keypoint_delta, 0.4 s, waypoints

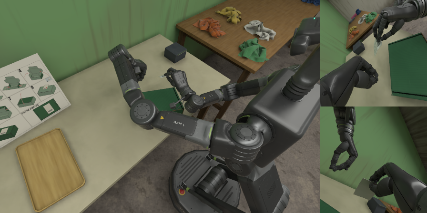R 105 679 731, -44 47 77, -24 -88 41, 0, tips 15 40 123, 24 50 125, 6 52 124, -10 43 55, -22 42 50. L -41 705 716, 0 100 0, -72 0 -69, 0, tips 15 -41 124, 21 -51 125, 4 -50 125, -12 -51 122, -28 -90 109. Base. Camera 1644, 8 79 61, 100 -10 0

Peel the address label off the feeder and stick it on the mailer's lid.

R502500504501501501501501501t501508497i499496499m500496498r500500500l500500500 L503500505498500498498500498t500497499i499503499m500500500l500500500 B492515494
